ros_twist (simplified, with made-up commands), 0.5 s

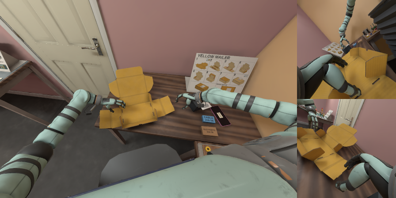R 371 -308 910, -9 38 -92, 94 33 4, 46, tips 13 10 104, 17 68 105, 3 69 105. L 443 87 893, -16 -36 -92, -1 93 -36, 73, tips 13 3 104, 18 -80 105, 4 -85 105. Base. Head -14 52. Camera 87 -20 1454, 56 -15 -81, -24 -97 1

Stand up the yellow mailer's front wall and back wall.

right_twist: {linear: {x: -0.009, y: 0.089, z: 0.024}, angular: {x: -0.28, y: -0.50, z: 0.67}}
right_gripper: {position: 0.026}
right_thumb: {thumb_x: 0.000, thumb_y: 0.006, thumb_z: 0.000}
right_index: {index_x: 0.000, index_y: -0.007, index_z: 0.000}
right_middle: {middle_x: 0.000, middle_y: -0.008, middle_z: -0.001}
left_twist: {linear: {x: 0.038, y: 0.006, z: 0.006}, angular: {x: 0.12, y: -0.14, z: 0.05}}
left_gripper: {position: 0.027}
left_thumb: {thumb_x: 0.000, thumb_y: -0.038, thumb_z: 0.000}
left_index: {index_x: 0.000, index_y: 0.036, index_z: 0.000}
left_middle: {middle_x: 0.000, middle_y: 0.035, middle_z: 0.000}
cmd_vel: {linear: {x: 0.000, y: 0.000}, angular: {z: 0.000}}
head: {pan: 0.00, tilt: 0.00}
